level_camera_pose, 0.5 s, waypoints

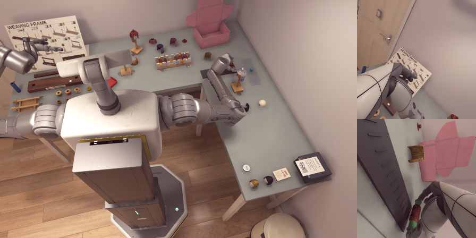R 345 1122 1116, 71 69 17, -19 -5 98, 48, tips 11 7 134, 16 94 136, 7 47 72, -11 45 63. L -613 756 900, 56 43 71, 82 -14 -56, 104, tips 9 10 133, 25 -112 135, 6 -113 135, -11 -113 131. Base. Camera 1954, -1 85 53, 100 1 0
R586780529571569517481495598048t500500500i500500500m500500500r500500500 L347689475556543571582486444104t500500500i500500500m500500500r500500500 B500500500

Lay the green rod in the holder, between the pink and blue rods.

R569766532572568517481495598033t502530497i501472497m500501496r499502497
